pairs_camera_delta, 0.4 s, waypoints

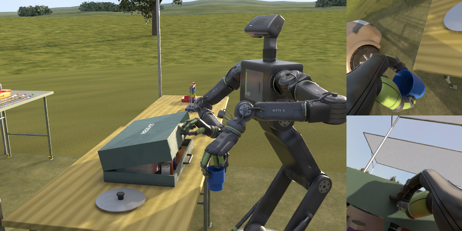R 59 78 1722, -87 38 -30, -32 -92 -22, 3, tips 15 37 124, 23 55 125, 5 55 125, -10 43 56, -22 42 51. L 144 188 1191, 2 97 24, 86 -14 48, 54, tips 15 -14 124, 24 -83 126, 6 -84 125, -10 -43 56, -22 -42 51. Base. Camera 668, -2 -97 -24

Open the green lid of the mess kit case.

R: position x=-49 y=-85 z=-11 rotation rx=-6.7 ry=+3.9 rz=-5.2 grip=-3 thumb thumb_x=+3 thumb_y=+27 thumb_z=-12 index index_x=-2 index_y=-11 index_z=-5 middle middle_x=+0 middle_y=-11 middle_z=-6 ring ring_x=+0 ring_y=+0 ring_z=+0 little little_x=+0 little_y=+0 little_z=+0 | L: position x=+0 y=+0 z=+0 rotation rx=+0.0 ry=+0.0 rz=-0.1 grip=-15 thumb thumb_x=+1 thumb_y=-16 thumb_z=-2 index index_x=-1 index_y=+8 index_z=-1 middle middle_x=+0 middle_y=+8 middle_z=-1 ring ring_x=+0 ring_y=+1 ring_z=+0 little little_x=+1 little_y=+0 little_z=+0 | base forward=+0 left=+0 turn_left=+0.0
